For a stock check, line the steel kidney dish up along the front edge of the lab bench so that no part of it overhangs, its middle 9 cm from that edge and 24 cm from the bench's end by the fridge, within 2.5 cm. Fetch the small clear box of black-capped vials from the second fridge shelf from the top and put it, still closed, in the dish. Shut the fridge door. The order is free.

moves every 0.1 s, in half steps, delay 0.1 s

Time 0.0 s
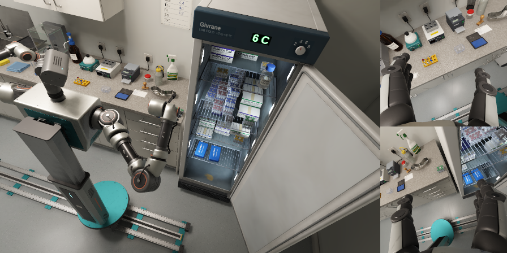C547 R491704469519568571584526452126t500425645i523574647m500574647r477574647e474714360 L285722585539565565573522435126t500576645i523426647m500426647r477426647e202693490

hold
B500498496
B500494487
B500488474
B500482461
B501476450
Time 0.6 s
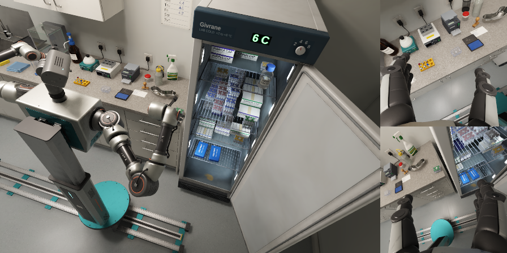C547 R496704458525568569580525446126t500425645i523574647m500574647r477574647e472714350 L299722588544565562568521430126t500576645i523426647m500426647r477426647e211693499

B502472441
B504469433
B506466428
B507465425
B509466425
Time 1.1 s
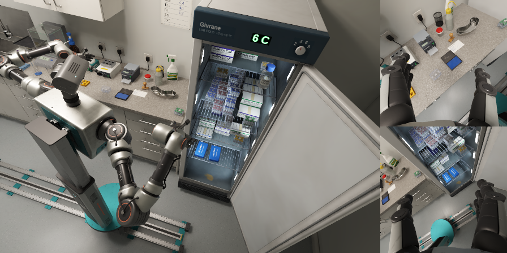C547 R515704416542568561564526428126t500425645i523574647m500574647r477574647e464714319 L358722593558565549548522415126t500576645i523426647m500426647r477426647e249693529

B511467428
B513470432
B513474439
B511479448
B510484458
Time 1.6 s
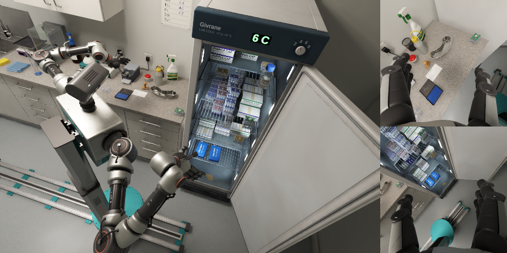C547 R524705377555568549544526414126t500425645i523574647m500574647r477574647e450714295 L415722586568566533525522406126t500576645i523426647m500426647r477426647e294693552

B507489470
B504493483
hold
hold
hold
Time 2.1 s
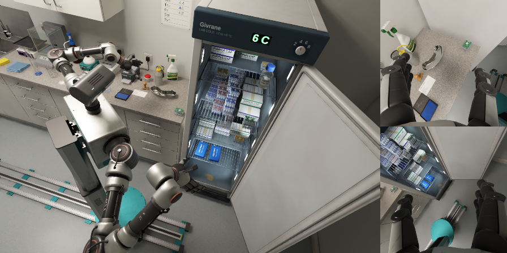C547 R524704367558568545539526412126t500425645i523574647m500574647r477574647e446714290 L428722583570565529520522404126t500576645i523426647m500426647r477426647e305693556

hold
hold
hold
L509518513499504507500t500495500i500505500m500505500r500505500
L517540532498510513500
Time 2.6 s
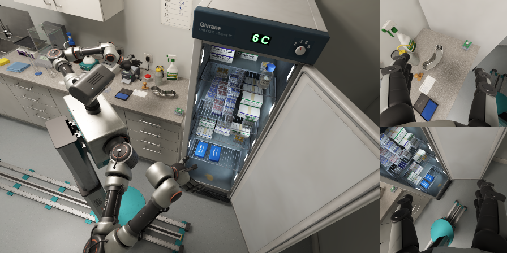C547 R524704367558568545539526412126t500425645i523574647m500574647r477574647e446714291 L428723584569567528518522404126t500575645i523427647m500427647r477427647e307694558

L529558548498516517500t500495500i500505500m500505500r500505500
L540570556497520520500t500496500i500504500m500504500r500504500
L547576556497520520500t500497500i500504500m500504500r500504500
L548578554497520520500t500497500
L547578552498518517500t500499500i500501500m500501500r500501500
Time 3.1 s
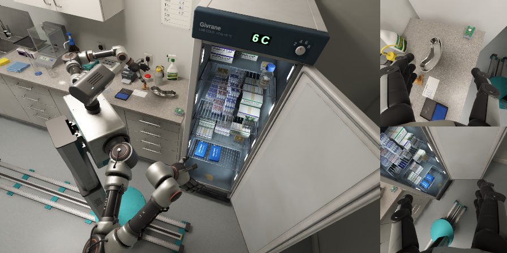C547 R524704367558568545539526412126t500425645i523574647m500574647r477574647e446714291 L440744600559580513494520402115t500567645i523435647m500435647r477435647e324708570

L545578553497516515500t500492502i500504501m500504501r500504501
L543580554498516513500t500499500i500501500m500501500r500501500
L542582552497514511500t500492502i500505501m500505501r500505501
L542584552496512509500t500502498i500499499m500499499r500499499
L541582550497510506500i500498499m500498499r500498499
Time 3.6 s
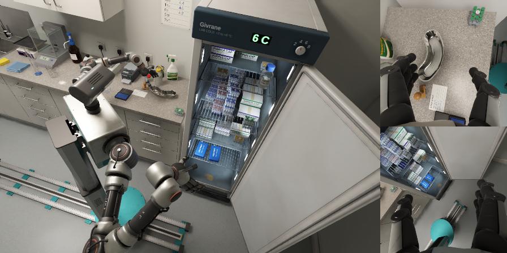C547 R524704368558568545539526412126t500425645i523574647m500574647r477574647e446714291 L451765612552586501479514403106t500562646i523438647m500438647r477438647e346722576

L539580550498508505500t500504498
L534578545497506504500
L526562536498504501500t500501500
L519542526500502500500
L509520513
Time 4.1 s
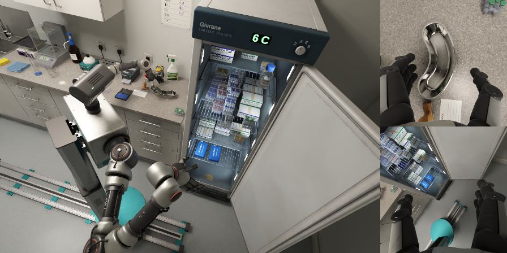C547 R524704368558568545539526412126t500425645i523574647m500574647r477574647e446714291 L459784623549587495473510404113t500566645i523436646m500436646r477436646e364731576

hold
hold
hold
hold
hold
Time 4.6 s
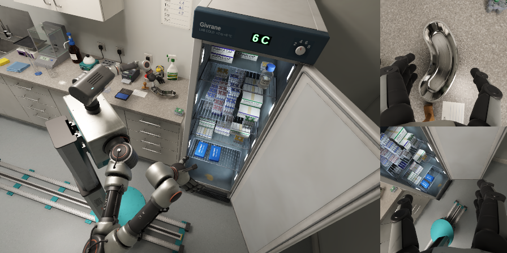C547 R524704367558568545539526412126t500425645i523574647m500574647r477574647e446714291 L459784623549587496473511404113t500566645i523436646m500436646r477436646e364731576

L499500503
hold
hold
hold
L507516501t500494500i500505500m500505500r500505500
L514532501500502500500
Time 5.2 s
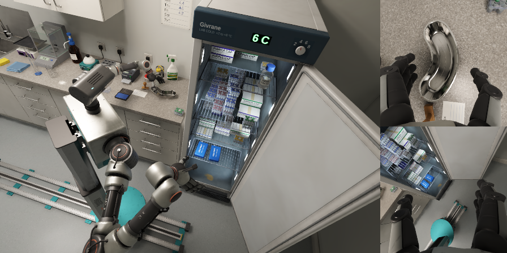C547 R524704367558568545539526412126t500425645i523574647m500574647r477574647e446714291 L459784624549587496473511404113t500566645i523436646m500436646r477436646e365732576

L521546500i500505500m500505500r500505500
L522552502i500506500m500506500r500506500
L518550499t500498500i500506500m500506500r500506500
L512542500t500498500i500506500m500506500r500506500
L507534501t500497500i500506500m500506500r500506500
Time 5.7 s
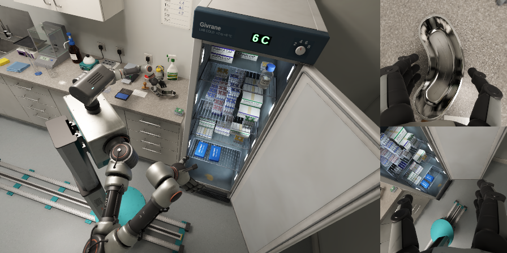C547 R524704367558568545539526412126t500425645i523574647m500574647r477574647e446714291 L464797624549587495472510405098t500560645i523445646m500445646r477445646e372737574

L506528499t500496500i500506500m500506500r500506500
L502516499t500496500i500506500m500506500r500506500
L500506500t500495500i500506500m500506500r500506500
Lt500495500i500506500m500506500r500506500
Lt500495500i500506500m500506500r500506500
